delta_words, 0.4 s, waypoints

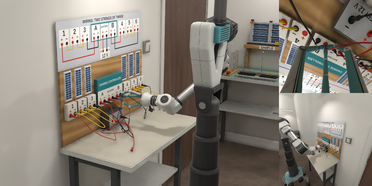R -99 663 2262, -86 3 51, -51 0 -86, 1, tips 0 -6 198, 7 6 199, -4 3 197. Base. Camera 1631, 0 27 96, 100 0 0

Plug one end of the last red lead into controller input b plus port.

R right 2 down 1 near 1 tipaway 0 open 16t500516494i479486490m519489492 B500500500
